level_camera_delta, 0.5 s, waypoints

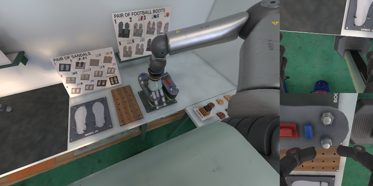R 73 509 370, -1 100 0, 45 1 -90, 29, tips 0 -24 129, 23 102 129, 0 23 131, -23 102 130. L -539 329 146, 0 100 0, 93 0 36, 126, tips 0 76 145, 23 -74 147, 0 -74 147, -23 -74 147. Base. Head -21 53. Camera 661, 0 80 60, 100 0 0

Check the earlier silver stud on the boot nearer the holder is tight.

R540494515500549501499t500500500i500500500m500501499r500502499 L501500500500500500500 B500500500
